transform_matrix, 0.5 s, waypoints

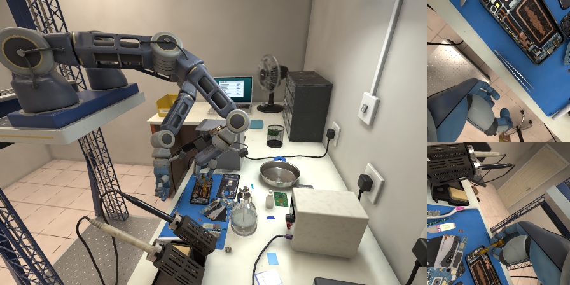R 647 -99 105, -9 -7 -99, -89 -45 11, 0, tips 14 34 103, 20 50 105, 4 45 103, -9 32 49. L 487 -124 23, 15 -94 -31, 10 -30 95, 13, tips 14 -21 91, 14 -58 91, 6 -36 62, -9 -34 55. Camera 813 -630 516, -21 87 -45, 98 20 -6
right matrix: 0.452 -0.887 -0.092 0.647 -0.892 -0.448 -0.066 -0.099 0.018 0.112 -0.994 0.105; gripper: 0.000; thumb: 0.014 0.034 0.103; index: 0.020 0.050 0.105; middle: 0.004 0.045 0.103; ring: -0.009 0.032 0.049
left matrix: 0.984 0.099 0.146 0.487 0.170 -0.298 -0.939 -0.124 -0.049 0.949 -0.310 0.023; gripper: 0.013; thumb: 0.014 -0.021 0.091; index: 0.014 -0.058 0.091; middle: 0.006 -0.036 0.062; ring: -0.009 -0.034 0.055

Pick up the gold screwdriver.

right matrix: -0.367 -0.924 -0.109 0.650 -0.930 0.365 0.033 -0.104 0.009 0.114 -0.993 0.107; thumb: 0.013 0.043 0.100; index: 0.019 0.043 0.103; middle: 0.005 0.042 0.102
left matrix: 0.984 0.099 0.146 0.487 0.170 -0.298 -0.939 -0.124 -0.049 0.949 -0.311 0.023
